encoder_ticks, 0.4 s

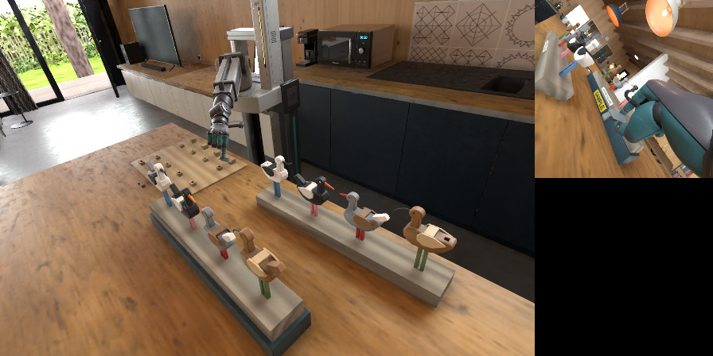R joints -41 83 66 32 -8 -45, 598 518 1055, 53 37 -76, 42 67 61, 0, tips 16 37 122, 16 63 122, 7 34 76, -8 29 69, -18 31 62. Torso joints 708. Base. Camera 1129 1298 1541, -58 -61 -54, -67 73 -11
1577,2993,66,2413,1956,1537,0,16,37,122,16,63,122,7,34,76,-8,29,69,-18,31,62,708,0,0,2048

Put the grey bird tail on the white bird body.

1547,2987,70,2090,2022,1846,0,16,41,120,16,59,121,7,34,76,-8,29,68,-17,31,62,708,0,0,2048
